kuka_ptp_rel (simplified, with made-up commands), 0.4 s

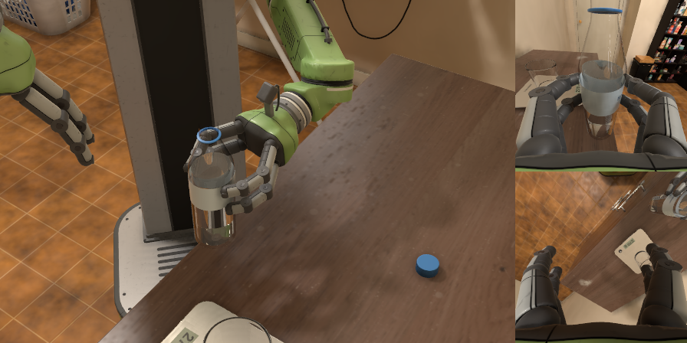R joints -2 24 80 8 120 148 31, 600 -183 309, 0 0 -100, 0 100 0, 126, tips 18 -74 147, 18 74 147, -18 74 147, -18 -74 147. L joints 5 -35 53 65 101 -65 19, 520 27 149, 61 -77 -17, -78 -63 6, 51, tips 18 34 146, 18 -33 146, -18 -34 146, -18 35 146. Torso joints 767. Camera 1196 1 770, -74 10 -67, 16 99 -4

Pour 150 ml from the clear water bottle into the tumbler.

R: PTP_REL {A1 0.00, A2 -0.20, A3 0.28, A4 -0.01, A5 -0.06, A6 0.07, A7 -0.06}
L: PTP_REL {A1 -3.21, A2 6.43, A3 4.61, A4 -8.33, A5 -7.18, A6 -0.62, A7 21.29}
L: GRIP(36.2)
